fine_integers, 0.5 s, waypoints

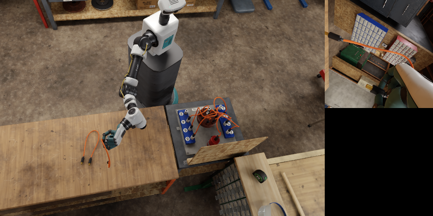R 424 -774 1156, -50 -85 -16, 86 -51 0, 2, tips 17 35 105, 18 60 108, 6 45 63, -10 43 56, -22 42 51. Base. Camera 864 -892 2387, -28 36 -89, 65 75 10
42448,-77390,115632,17343,9893,-14770,189,1685,3541,10543,1834,5974,10792,622,4485,6296,-985,4299,5563,-2208,4191,5059,0,0,0

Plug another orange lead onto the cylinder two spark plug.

42448,-77402,115632,17349,9888,-14760,0,2107,6233,8640,2618,2757,7990,624,4494,6298,-996,4321,5556,-2173,4193,5050,-4,-50,-3
